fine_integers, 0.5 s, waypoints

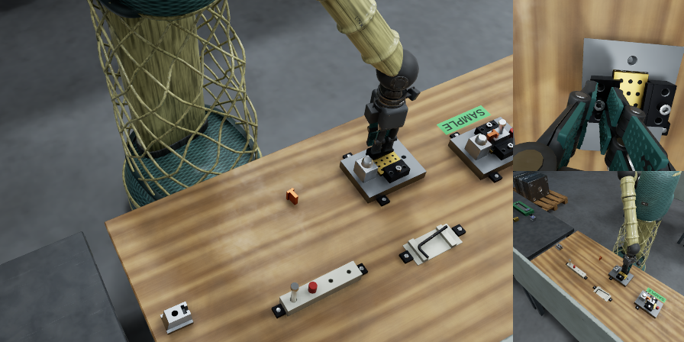R 763 103 67, 1 1 -100, 92 -38 1, 15. Base. Camera 1290 -682 1123, -48 38 -79, 62 79 0
76279,10350,6718,26082,17471,204,1534,0,0,0

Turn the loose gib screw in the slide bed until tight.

76200,10420,6488,15445,27335,102,2200,-6,0,1
